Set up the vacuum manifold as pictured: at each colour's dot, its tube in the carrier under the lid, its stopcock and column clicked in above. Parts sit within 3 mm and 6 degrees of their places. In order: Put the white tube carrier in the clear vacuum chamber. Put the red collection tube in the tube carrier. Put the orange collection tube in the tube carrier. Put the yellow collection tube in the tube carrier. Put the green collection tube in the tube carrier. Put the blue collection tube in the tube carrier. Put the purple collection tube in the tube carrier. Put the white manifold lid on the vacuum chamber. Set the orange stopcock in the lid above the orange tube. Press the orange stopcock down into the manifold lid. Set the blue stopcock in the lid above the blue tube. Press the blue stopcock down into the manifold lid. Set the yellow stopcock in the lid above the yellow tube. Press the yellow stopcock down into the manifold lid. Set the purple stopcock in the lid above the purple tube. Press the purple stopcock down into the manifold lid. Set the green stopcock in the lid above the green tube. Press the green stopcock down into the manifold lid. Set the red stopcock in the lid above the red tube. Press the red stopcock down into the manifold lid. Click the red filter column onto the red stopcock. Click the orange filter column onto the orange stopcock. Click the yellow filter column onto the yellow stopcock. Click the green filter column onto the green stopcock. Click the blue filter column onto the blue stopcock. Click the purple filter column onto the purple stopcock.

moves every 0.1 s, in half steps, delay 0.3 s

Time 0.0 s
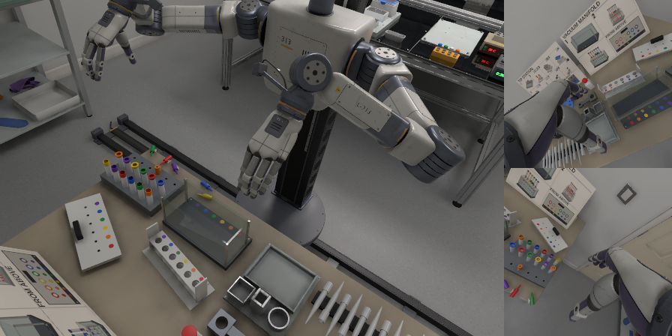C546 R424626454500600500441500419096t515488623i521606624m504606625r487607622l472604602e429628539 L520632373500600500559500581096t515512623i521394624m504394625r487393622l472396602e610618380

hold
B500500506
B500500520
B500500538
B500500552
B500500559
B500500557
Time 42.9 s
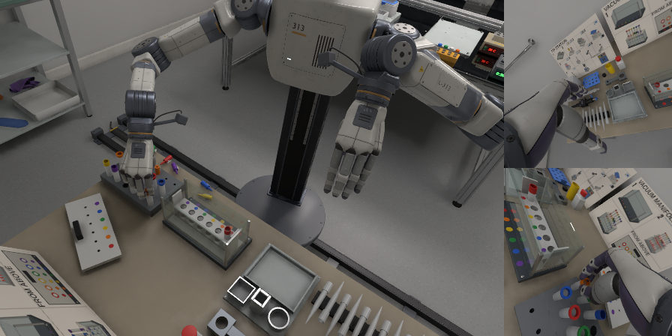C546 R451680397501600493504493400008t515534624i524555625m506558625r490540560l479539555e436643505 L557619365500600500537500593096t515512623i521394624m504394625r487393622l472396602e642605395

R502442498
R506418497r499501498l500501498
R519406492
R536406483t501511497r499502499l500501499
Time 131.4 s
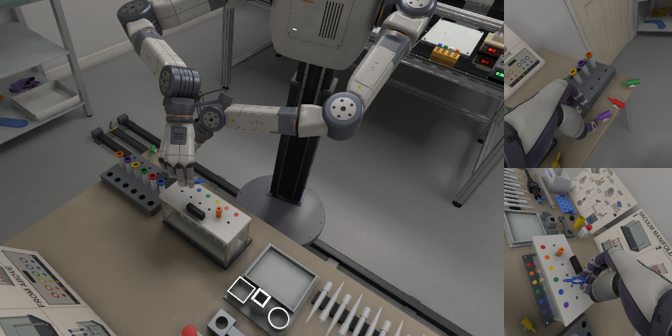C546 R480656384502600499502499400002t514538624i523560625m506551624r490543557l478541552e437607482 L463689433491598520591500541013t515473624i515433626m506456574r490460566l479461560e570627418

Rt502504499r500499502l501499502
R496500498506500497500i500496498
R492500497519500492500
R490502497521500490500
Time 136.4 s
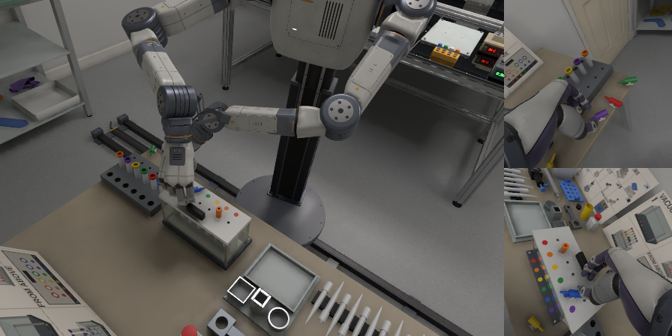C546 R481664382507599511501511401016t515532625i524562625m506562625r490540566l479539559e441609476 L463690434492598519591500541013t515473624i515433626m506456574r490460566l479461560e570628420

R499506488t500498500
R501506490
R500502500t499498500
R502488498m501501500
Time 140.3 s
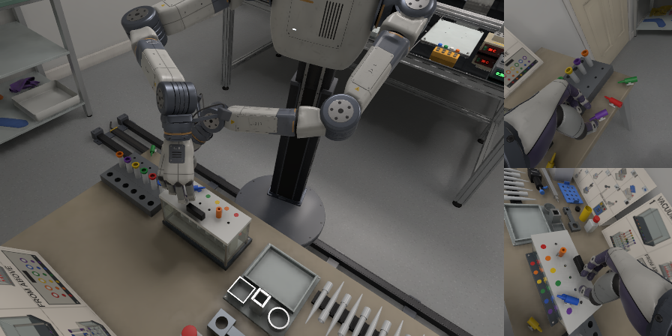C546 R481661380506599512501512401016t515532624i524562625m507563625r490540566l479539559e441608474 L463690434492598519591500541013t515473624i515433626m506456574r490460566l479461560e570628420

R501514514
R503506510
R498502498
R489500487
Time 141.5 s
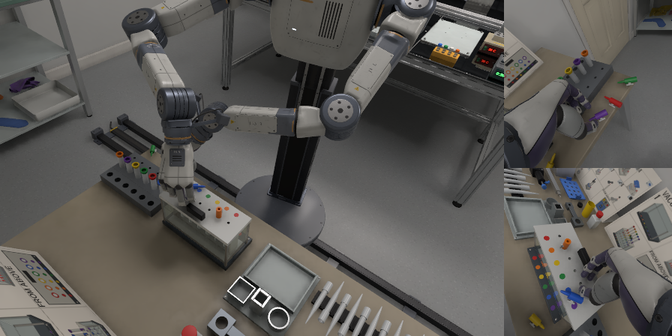C546 R480666383507599512502512401014t515532624i523560625m506561625r490540566l479539559e441610476 L463690434492598519591500541013t515473624i515433626m506456574r490460566l479461560e570628420

R503468484i500501501m500501501
R503476492i500499500
R502486496
hold
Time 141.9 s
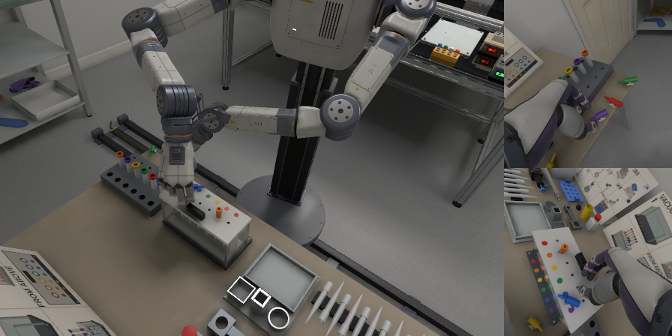C546 R481662381506599512502512401017t515532624i523564625m507562625r490540566l479539559e441609475 L463690434492598519591500541013t515473624i515433626m506456574r490460566l479461560e570628420

Rm500499499
hold
hold
R496478500492494495500t500495500i500505500m500505500e489488511 L500476498
R490456495481486490500 L502450494500496500500
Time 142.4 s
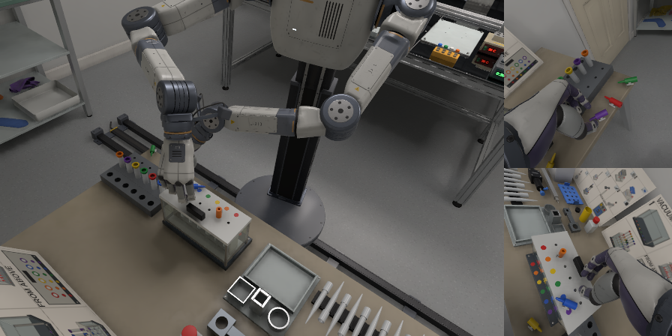C546 R481660380507599512502512401016t515532624i523562625m507562625r490540566l479539559e442608474 L463690434492598519591500541013t515473624i515433626m506456574r490460566l479461560e570628420

R485446491469476483500 L514430475500478500500
R481452488462468477500 L528426456500456500500
R477456484460464471500 L539430439500440500500
R474458480460464469500 L541438435500434498500e518478473
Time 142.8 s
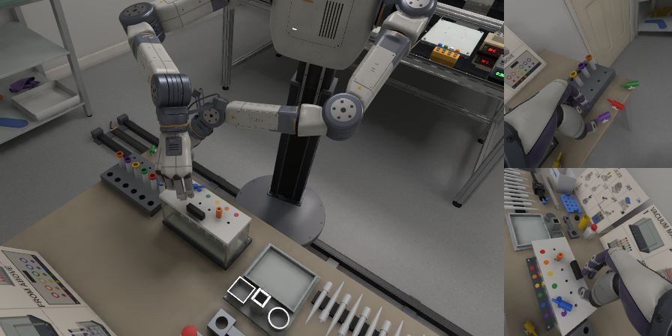C546 R480654379510599504508503400024t515528624i523567625m507566625r490540566l479539559e440606476 L463684433491598519590500543013t515473624i515433626m506456574r490460566l479461560e571626418

R470460475463466465500 L544446429500430498500e508464471
R466464473465466463500 L542448427498430498500e504464474
R464468471465464461500 L544454425498430500500e500460476
R466474469469466461500 L544458425500430500500e496458480
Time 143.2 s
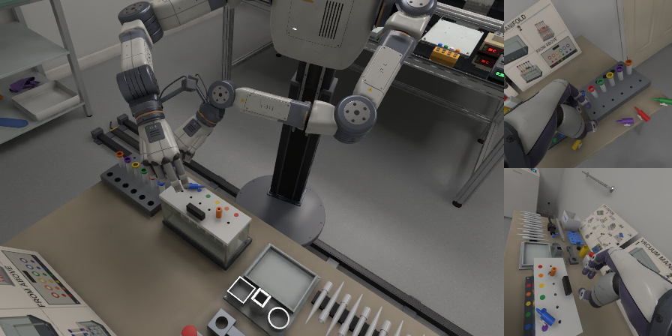C546 R476645375530594483530473408026t515527624i523567625m507567625r490540566l479539559e436609485 L470670421484598514566500575013t515473624i515433626m506456574r490460566l479461560e576624413

R472490470477472466500 L545462419500430498500e492452481
R482506476486480477500 L543470421500434498500e489462487
R491508487493490487500 L534488433500452498500e495480494
R496504496 L524506450500472498500e502498498
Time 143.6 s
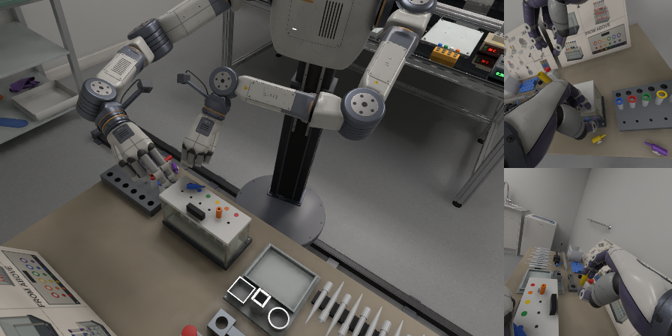C546 R470638369558577474538445425026t515527624i523567625m507567625r490540566l479539559e443618480 L479661405479598505523500597013t515473624i515433626m506456574r490460566l479461560e576616408

L512510471500488498500e502502500
R500500500500500502500 L505506488
hold
L500500500498500500500
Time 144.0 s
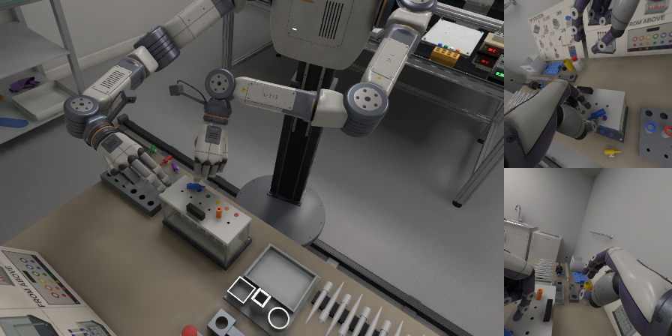C546 R469639367566570474538439431026t515527624i523567625m507567625r490540566l479539559e449619471 L485659393479598499494500600013t515473624i515433626m506456574r490460566l479461560e576612406

hold
hold
L496516500
L494530500500502500500
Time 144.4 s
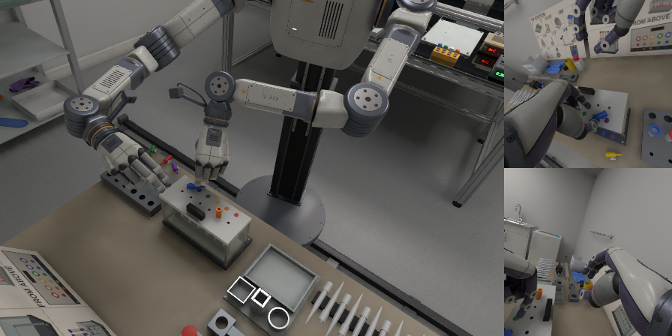C546 R469639367565571474539439431026t515527624i523567625m507567625r490540566l479539559e449619471 L485660392479598498493500600013t515473624i515433626m506456574r490460566l479461560e576612406

L494532500
L496524498
L496520500
L498518500
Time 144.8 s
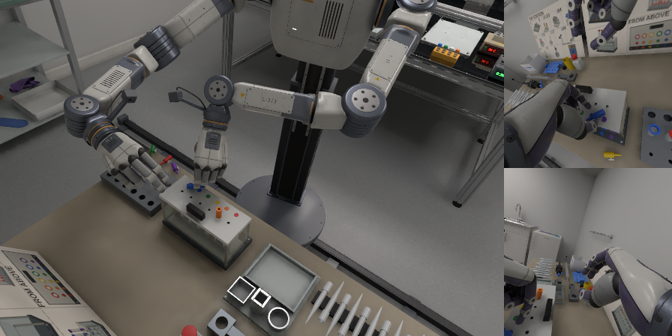C546 R469639367565571474539439431026t515527624i523567625m507567625r490540566l479539559e449619471 L484663392480598498494500600013t515473624i515433626m506456574r490460566l479461560e575613407

L498512500
hold
hold
Lt500496500i500506500
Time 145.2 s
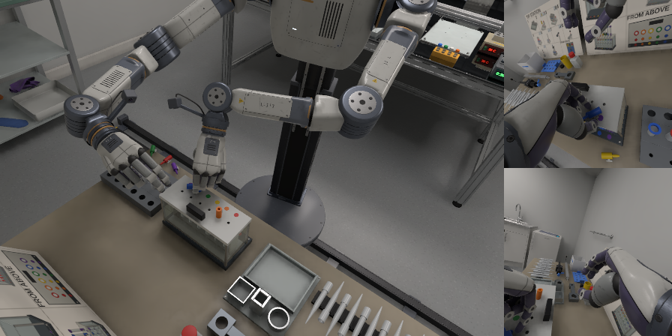C546 R469639367565571474539439431026t515527624i523567625m507567625r490540566l479539559e449619471 L484667392480598498494500600013t515473624i515433626m506456574r490460566l479461560e575615408

hold
Lt500496500i501506500
Lt500496500i501507500
Lt500495500i501506500
Lt500495500i500506500
Lt500497499i500504499
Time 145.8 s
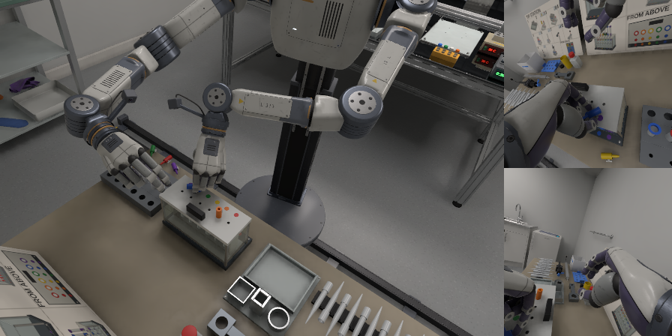C546 R469639367565571474539439431026t515527624i523567625m507567625r490540566l479539559e449619471 L483667392479598498494501600008t515470624i515439626m506456574r490460566l479461560e575615408

Lt501493498i501508497m500500499r500500499l500500499
Lt501489496i502512495m500500497r500500497l501500497
Li502511496
Lt501492498i501507498m500500497r500500497
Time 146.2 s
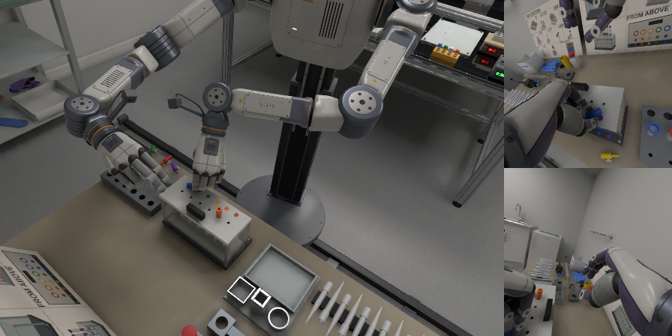C546 R469639367565571474539439431026t515527624i523567625m507567625r490540566l479539559e449619471 L483667392479598498494500600005t515469625i516442627m506456574r490460566l479461560e575615408

Lt501493498m500500497r500500497l500500498
Lm500500497
hold
Lm500500498r500499499l500499499
